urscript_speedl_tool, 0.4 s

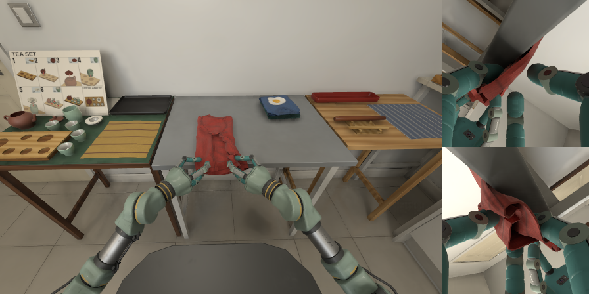R 45 470 435, -65 13 75, -66 40 -64, 19, tips 0 -26 146, 11 6 147, -12 6 146. L -64 470 433, 61 13 78, -69 -40 61, 26, tips 0 22 145, 18 -10 145, -18 -10 145. Base. Camera 485, 0 67 75, 100 0 0

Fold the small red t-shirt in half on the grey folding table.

speedl(in_tool([-0.001, 0.000, 0.000, 0.00, 0.00, 0.00]), a=5) # right
rq_move(199) # right
set_thumb([0.000, 0.000, 0.000]) # right
set_index([0.005, 0.003, -0.001]) # right
set_middle([-0.004, 0.003, -0.001]) # right
speedl(in_tool([0.000, 0.000, 0.000, 0.00, 0.00, 0.00]), a=5) # left
rq_move(203) # left
set_thumb([0.000, 0.009, 0.005]) # left
set_index([0.014, -0.007, 0.008]) # left
set_middle([-0.011, -0.006, 0.008]) # left
set_base([0.000, 0.000, 0.000])
